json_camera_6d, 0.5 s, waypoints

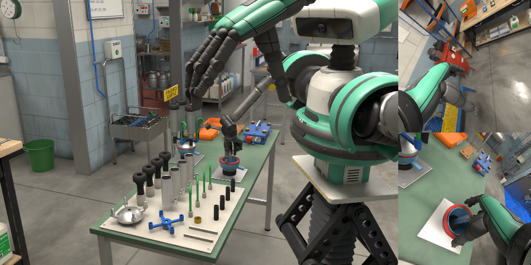R 148 117 1735, -1 95 30, 35 -28 89, 96, tips 15 -12 123, 23 106 124, 6 106 125, -10 41 66, -21 39 59. L 53 -48 464, 1 94 33, 99 -5 10, 96, tips 15 12 123, 21 -106 124, 4 -106 125, -13 -107 122, -28 -104 102. Base. Camera 780, -1 -94 -34
{"right": {"position": [0.148, 0.117, 1.735], "rotation": [-0.937, -0.112, 0.332, 0.350, -0.281, 0.893], "gripper": 0.096, "thumb": [0.015, -0.012, 0.123], "index": [0.023, 0.106, 0.124], "middle": [0.006, 0.106, 0.125], "ring": [-0.010, 0.041, 0.066], "little": [-0.021, 0.039, 0.059]}, "left": {"position": [0.053, -0.048, 0.464], "rotation": [-0.114, -0.327, 0.938, 0.993, -0.048, 0.104], "gripper": 0.096, "thumb": [0.015, 0.012, 0.123], "index": [0.021, -0.106, 0.124], "middle": [0.004, -0.106, 0.125], "ring": [-0.013, -0.107, 0.122], "little": [-0.028, -0.104, 0.102]}, "base": [0.000, 0.000, 0.000]}

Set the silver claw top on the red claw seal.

{"right": {"position": [0.103, 0.065, 1.665], "rotation": [-0.999, 0.018, -0.028, -0.032, -0.311, 0.950], "gripper": 0.096, "thumb": [0.015, -0.012, 0.123], "index": [0.023, 0.106, 0.124], "middle": [0.006, 0.105, 0.125], "ring": [-0.010, 0.041, 0.066], "little": [-0.021, 0.039, 0.060]}, "left": {"position": [0.053, -0.047, 0.464], "rotation": [-0.114, -0.327, 0.938, 0.993, -0.047, 0.104], "gripper": 0.096, "thumb": [0.015, 0.012, 0.123], "index": [0.021, -0.106, 0.124], "middle": [0.004, -0.106, 0.125], "ring": [-0.013, -0.107, 0.122], "little": [-0.028, -0.104, 0.102]}, "base": [0.000, 0.000, 0.000]}
